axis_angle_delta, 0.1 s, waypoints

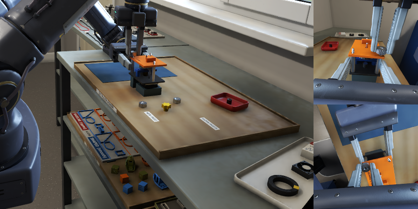R 482 112 126, 0 0 -100, 98 -18 0, 19. L 510 117 80, -1 -99 -13, -100 1 0, 65. Camera 37 -844 405, 45 80 -39, 89 -46 8

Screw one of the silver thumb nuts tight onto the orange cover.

right position: 0.1 0.2 0.0; rotation: -0.01 0.00 -1.00 56.2; gripper: 0.0
left position: 0.0 0.0 -0.2; rotation: 0.73 0.60 -0.33 0.3; gripper: 5.5
